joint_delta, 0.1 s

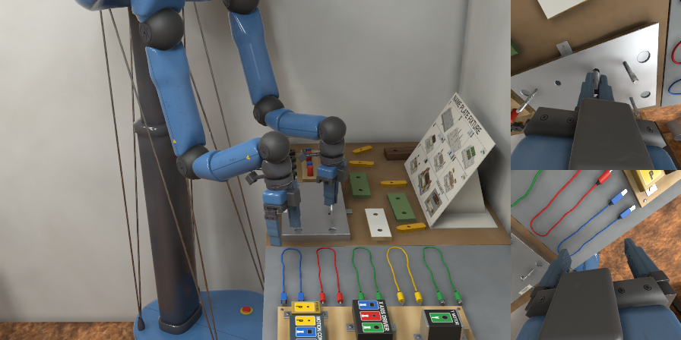R joints 16 8 112 0 -112 -14, 475 -329 138, 13 -4 -99, -4 -100 3, 94. L joints -30 17 87 0 -104 25, 474 -13 68, 0 1 -100, -9 -100 -1, 11. Torso joints 773. Base. Camera 1046 -1546 964, -42 79 -44, 89 46 -3

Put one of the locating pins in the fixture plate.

L502497495506513499489
